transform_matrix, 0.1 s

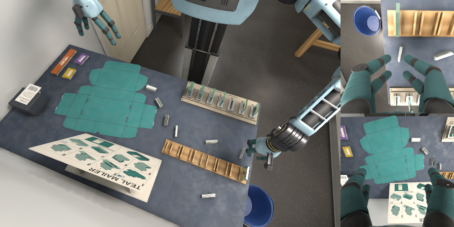R 333 -340 410, 0 0 -100, 0 100 0, 112, tips 19 -66 131, 19 66 131, -19 66 131, -19 -66 131. L 458 377 128, -1 -1 -100, 0 -100 1, 23, tips 19 20 131, 19 -19 131, -19 -19 131, -19 20 131. Base. Camera 736 78 830, -41 -14 -90, -35 94 2
right matrix: -1.000 0.000 -0.001 0.333 0.000 1.000 -0.001 -0.340 0.001 -0.001 -1.000 0.410; gripper: 0.112; thumb: 0.019 -0.066 0.131; index: 0.019 0.066 0.131; middle: -0.019 0.066 0.131; ring: -0.019 -0.066 0.131
left matrix: 1.000 0.001 -0.007 0.458 0.001 -1.000 -0.007 0.377 -0.007 0.007 -1.000 0.128; gripper: 0.023; thumb: 0.019 0.020 0.131; index: 0.019 -0.019 0.131; middle: -0.019 -0.019 0.131; ring: -0.019 0.020 0.131
base: 0.000 0.000 0.000

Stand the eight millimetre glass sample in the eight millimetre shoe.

right matrix: -1.000 0.000 -0.002 0.333 0.000 1.000 0.000 -0.340 0.002 0.000 -1.000 0.410
left matrix: 1.000 0.000 0.002 0.519 0.000 -1.000 -0.001 0.378 0.002 0.001 -1.000 0.130; gripper: 0.024; index: 0.019 -0.020 0.131
